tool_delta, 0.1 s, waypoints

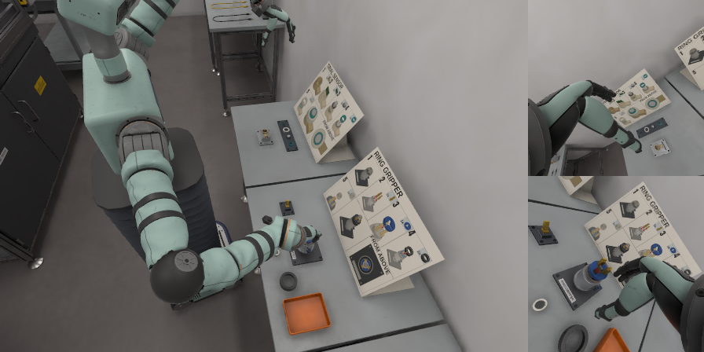R 137 801 376, -1 100 -1, 88 1 48, 63, tips 12 1 105, 18 77 105, 3 77 105. L 53 415 878, 0 100 0, -92 0 -39, 81, tips 13 10 103, 18 -89 104, 3 -90 105. Base. Camera 960, 2 78 63, 100 -2 0

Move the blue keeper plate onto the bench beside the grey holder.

R517528497499500510501t500500500i500500500m500499500 L500500500 B501500500
